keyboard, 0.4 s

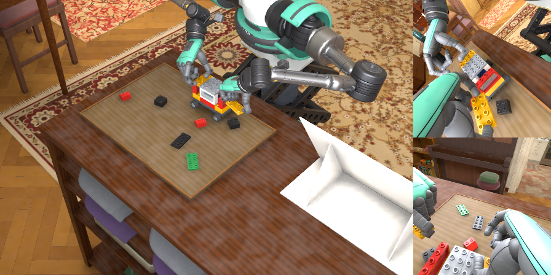R -25 1023 1282, 35 85 -39, -66 -8 -75, 23, tips 16 20 106, 16 74 108, 6 43 74, -10 40 66, -21 39 60. L 82 1034 1185, -2 100 0, 57 1 -82, 36, tips 15 -12 111, 15 -81 112, 7 -45 63, -10 -43 56, -22 -41 51. Base. Camera 1969, -1 70 71, 100 1 0

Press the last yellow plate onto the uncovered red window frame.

R> x1 L> a7 r9 w17 e16 x15
